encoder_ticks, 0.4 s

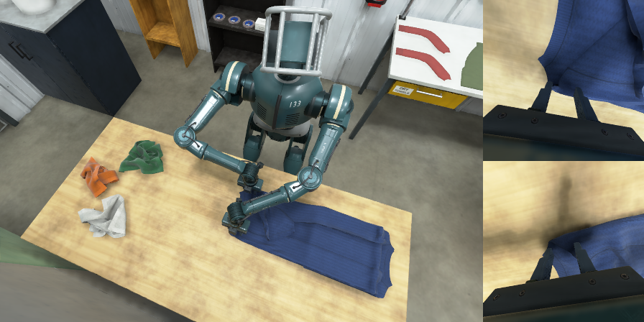R joints 78 22 -103 107 -106 77 -91, 365 -33 838, 0 1 -100, 1 100 1, 41. L joints 76 -3 -94 49 76 -74 53, 570 -32 841, 14 -1 -99, 2 100 -1, 42. Torso joints 408. Base. Camera 762 96 1936, -43 -18 -88, -34 94 -3
2939,2293,874,3268,840,2919,1016,41,2917,2013,978,2601,2909,1211,2655,42,408,0,0,2048

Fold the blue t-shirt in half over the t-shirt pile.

2928,2292,865,3259,826,2908,1014,41,2905,2006,974,2589,2900,1224,2654,42,408,0,0,2048
